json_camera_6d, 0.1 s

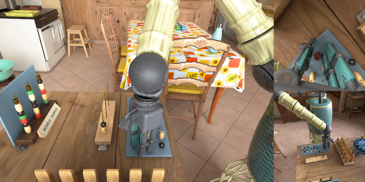R 16 154 505, -4 84 54, -53 -48 70, 28. Camera 427, 4 -84 -54
{"arm": {"position": [0.016, 0.154, 0.505], "rotation": [-0.849, 0.257, -0.461, -0.526, -0.478, 0.703], "gripper": 0.028}}

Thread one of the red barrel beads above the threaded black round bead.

{"arm": {"position": [0.017, 0.154, 0.505], "rotation": [-0.849, 0.256, -0.462, -0.527, -0.478, 0.703], "gripper": 0.013}}
